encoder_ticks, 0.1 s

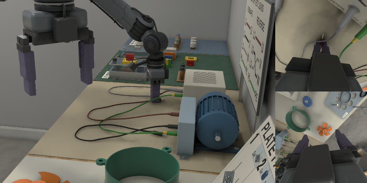R joints -12 -8 13 122 -17 -108 26, 340 -280 303, 0 0 -100, -42 -91 0, 94. L joints -24 7 19 77 -22 -53 40, 193 396 14, 1 1 -100, 60 -80 0, 11. Torso joints 787. Base. Camera 754 -745 513, -46 82 -35, 87 49 1
1907,1953,2201,3432,1856,817,2345,94,1774,2127,2264,2922,1798,1448,2506,11,787,0,0,2048

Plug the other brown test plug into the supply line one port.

1907,1953,2202,3432,1856,816,2345,94,1773,2125,2259,2923,1802,1450,2506,0,786,0,0,2048
